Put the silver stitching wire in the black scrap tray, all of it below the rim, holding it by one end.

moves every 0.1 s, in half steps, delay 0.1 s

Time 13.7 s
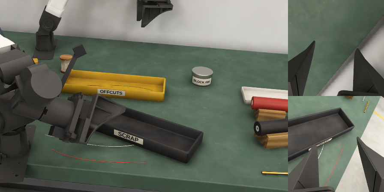C529 R492609427586544526545460420075 L504613582499600499489501599075

hold
R501502501494498503500
R504510513475486512500
R509524527439462526500
R509542543392426539500
R507558543339386547500
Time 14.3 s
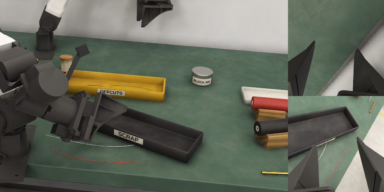C529 R493611434574559532565451442075 L504613582499600499489501599075

R497570527298350543500
R493568501277328538500
R493552471281328530500
R495528450308350524500
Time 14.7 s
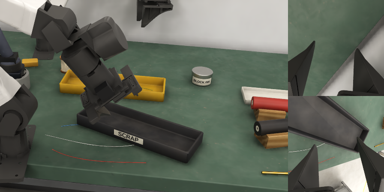C529 R496617444546588509573457553075 L504613582499600499489501599075

R494512437355392519500
R492502435403436513500
hold
hold
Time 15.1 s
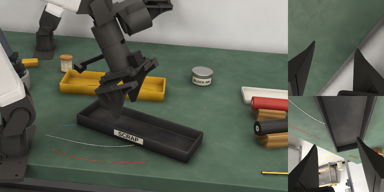C529 R496619439542589484550492586075 L504613582499600499489501599075

hold
R504510480489500502483
R509530483493504504462
R512552484494510505500
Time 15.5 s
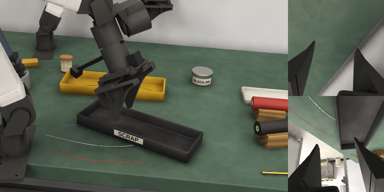C529 R496620437541589479549498587037 L504613582499600499489501599075

R514570482496512504490
R512574484
R515568487497508500497
R520554490499506496500
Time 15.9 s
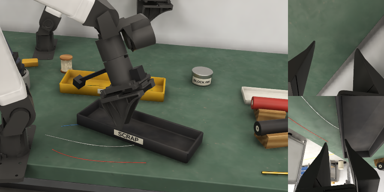C529 R496630435536590476552502585030 L504613582499600499489501599075

R523540493
R519536494
hold
hold
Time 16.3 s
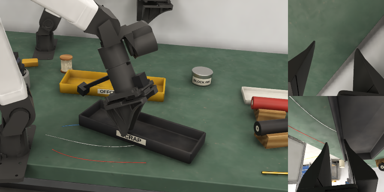C529 R498633434538589476553501585030 L504613582499600499489501599075

hold
hold
hold
R504506504500502500493
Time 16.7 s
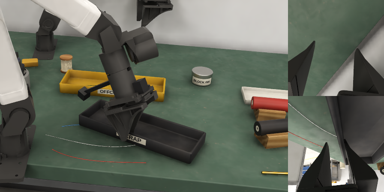C529 R498633434538589476553500585026 L504613582499600499489501599075

R506506513
R506506513499502501493
hold
R510500508499502499494
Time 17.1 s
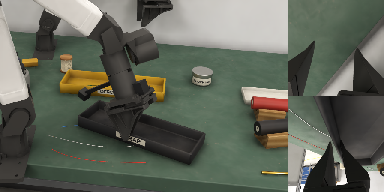C529 R498635436537590476553501585010 L504613582499600499489501599075

R511494503
R510494502500502497497
hold
R506498500499500499497
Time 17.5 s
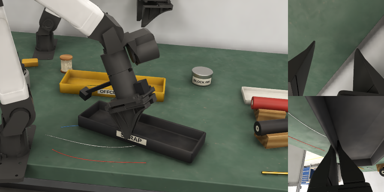C529 R499635436537590476553500584007 L504613582499600499489501599075

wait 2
R500500497497500500504
R500490497
R501478499
R504468502497496500500
R507460507497490500500
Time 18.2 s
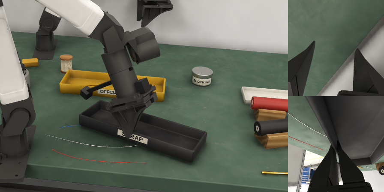C529 R499634437538590477553499585006 L504613582499600499489501599075

R512462516497480500500
R517466525499470496500
R521474532500462494500
R522482536502458496500
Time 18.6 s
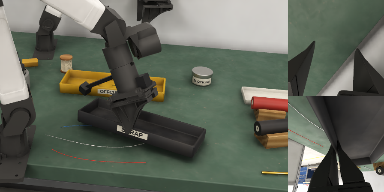C529 R499631438537590478546503589006 L504613582499600499489501599075

R526486541503456494500
R532492541505456493500
R535502538505464490500
R533512533
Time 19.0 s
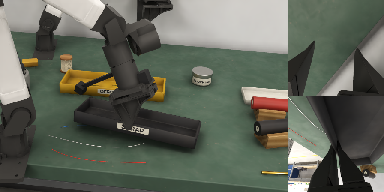C529 R499631441539591484530503595006 L504613582499600499489501599075

R527518527
R520522519505488493500
R513520515
hold
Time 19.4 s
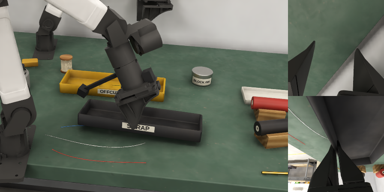C529 R502633443543589487525502597006 L504613582499600499489501599075

hold
hold
R501514510506496500490
R501518513508496500500
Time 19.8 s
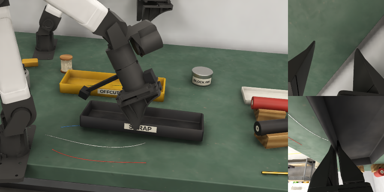C529 R503633444544589489524500597006 L504613582499600499489501599075

R502522514510496499500
R501524513510498499518
hold
hold
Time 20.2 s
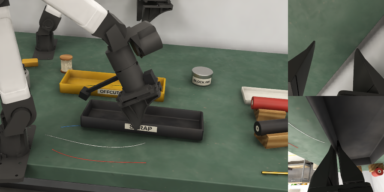C529 R503635445545589492523497597024 L504613582499600499489501599075

hold
hold
hold
hold
hold
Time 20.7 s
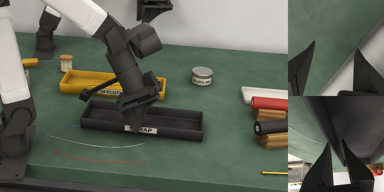C529 R504635446546589493523496597024 L504613582499600499489501599075

R493490501503496506500
R492470500501492510500
R490450495501484516500
R495434488501478518500
R499438482500470524500
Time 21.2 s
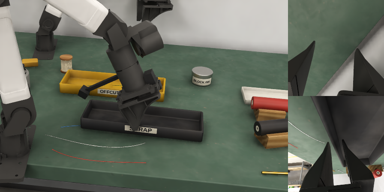C529 R504631445542591495520497598024 L504613582499600499489501599075

R493458471499462531500
R485482465497456538500
R480500464497452544500
R477508466497450544500
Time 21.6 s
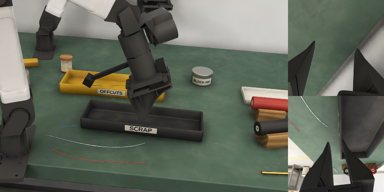C529 R506625441532595499506499600024 L504613582499600499489501599075

R481504471498450542500
R488504475500450541500
R488504478500452538500
R489506483500456535500
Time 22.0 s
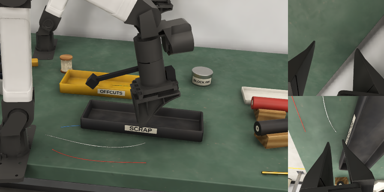C529 R505626436513599502484500599024 L504613582499600499489501599075

R485506487500462530500
R486504491502472523500
hold
hold
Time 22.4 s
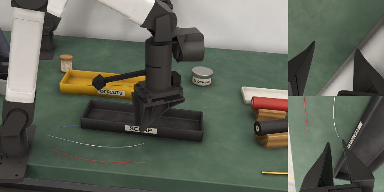C529 R503627435503600503472498596024 L504613582499600499489501599075

hold
R497512497500498506500
R493528495498500507500
R492548494497502508500
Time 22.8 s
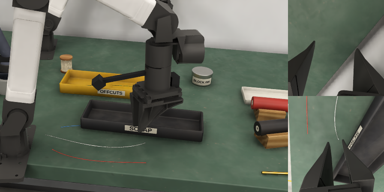C529 R503627435501600503471498596024 L504613582499600499489501599075

R492562494
R493570495
R497566497
R503554497
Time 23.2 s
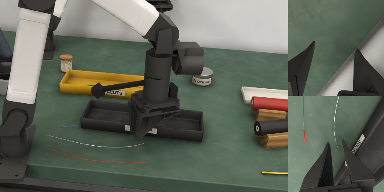C529 R501636434497600502472497596024 L504613582499600499489501599075

R506544497
hold
hold
hold
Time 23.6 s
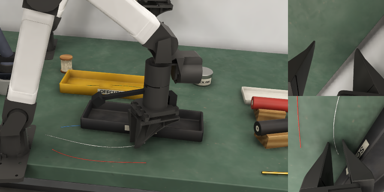C529 R501638434498600502472498596024 L504613582499600499489501599075

R503514497500500500483
R503510497
R505508493
hold
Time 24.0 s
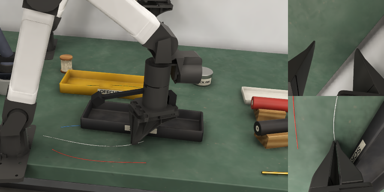C529 R501638436497600504472495596004 L504613582499600499489501599075

R506508489494500497495
hold
hold
hold
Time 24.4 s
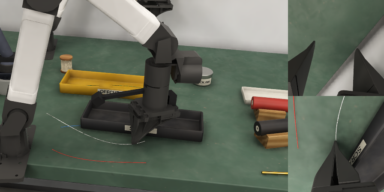C529 R501638435497600504472496596000 L504613582499600499489501599075

hold
hold
hold
hold
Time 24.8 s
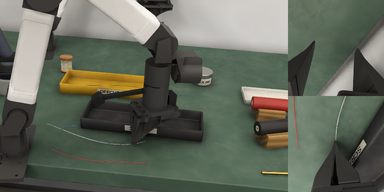C529 R501638435497600504472496596000 L504613582499600499489501599075

hold
hold
hold
hold
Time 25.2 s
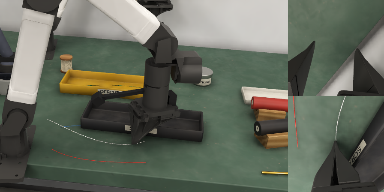C529 R501638435497600504472496596000 L504613582499600499489501599075

hold
hold
hold
hold
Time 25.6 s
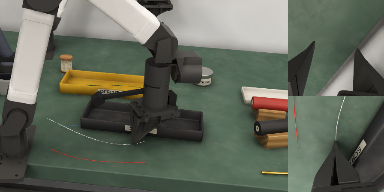C529 R501638435497600504472496596000 L504613582499600499489501599075

hold
hold
hold
hold
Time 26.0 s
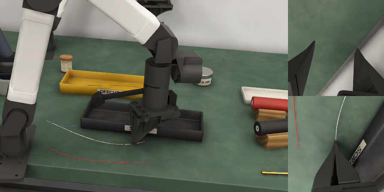C529 R501638435497600504472496596000 L504613582499600499489501599075

hold
hold
hold
hold
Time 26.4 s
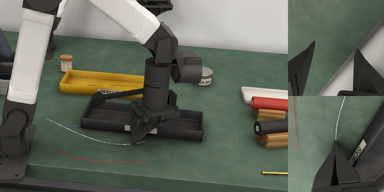C529 R501638435497600504472496596000 L504613582499600499489501599075

hold
hold
hold
R505490490
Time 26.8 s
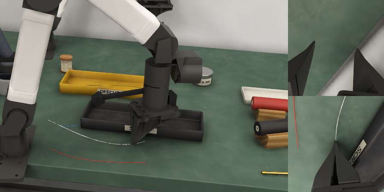C529 R501638435497600504472496596000 L504613582499600499489501599075

R503474492
R503458492
R505444490
R507446493
